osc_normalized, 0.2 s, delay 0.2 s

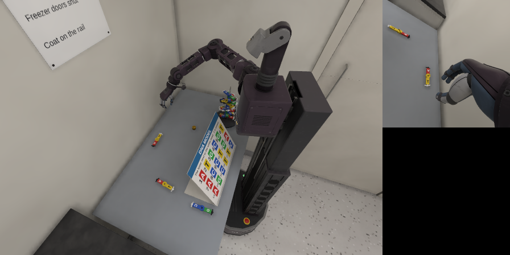R 516 -228 1005, -1 -1 -100, 72 69 -1, 30, tips 13 18 104, 20 60 106, 5 61 106, -8 34 55, -18 33 50. Base. Camera 225 573 1752, 12 -64 -76, -99 -14 -5

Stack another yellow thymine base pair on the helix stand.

[0.077, 0.057, -0.126, 0.005, -0.003, -0.222, 0.25, 0.000, 0.000, 0.000, 0.000, 0.000, 0.000, 0.000, 0.000, 0.000, 0.000, 0.000, 0.000, 0.000, 0.000, 0.000, 0.000, 0.000, 0.000]
